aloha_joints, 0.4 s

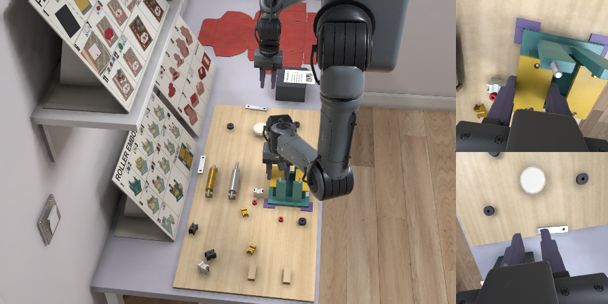R joints -21 50 -10 106 -66 -37 2, 245 -348 167, 0 14 -99, 100 0 0, 26. L joints -3 14 -62 88 -15 -74 -12, 180 -6 76, 0 0 -100, -100 0 0, 44. Torso joints 787. Base. Camera 108 1310 1498, 12 -70 -71, -99 -14 -3
[-0.047, 0.243, -1.090, 1.534, -0.256, -1.285, -0.217, 0.46, -0.363, 0.866, -0.168, 1.857, -1.156, -0.653, 0.032, 0.28, 0.787, 0.000, 0.000, 0.000]

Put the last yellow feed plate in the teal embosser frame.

[-0.039, 0.240, -1.100, 1.506, -0.248, -1.263, -0.217, 0.61, -0.362, 0.866, -0.167, 1.857, -1.156, -0.653, 0.032, 0.28, 0.786, 0.000, 0.000, 0.000]
